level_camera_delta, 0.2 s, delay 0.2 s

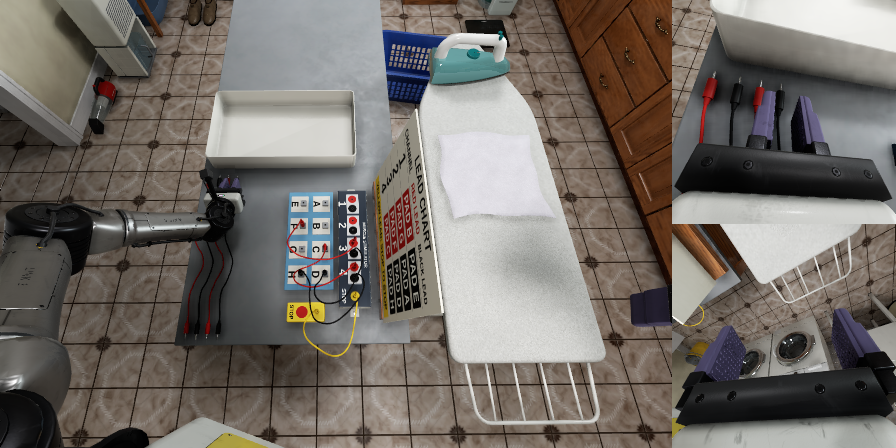R 417 372 19, 0 100 0, 96 0 -30, 94. L -312 801 433, -1 46 89, 100 0 1, 21. Head 17 69. Camera 849, 0 93 36, 100 0 0

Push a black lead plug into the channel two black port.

R500500500 L499507511500500501497 E501500
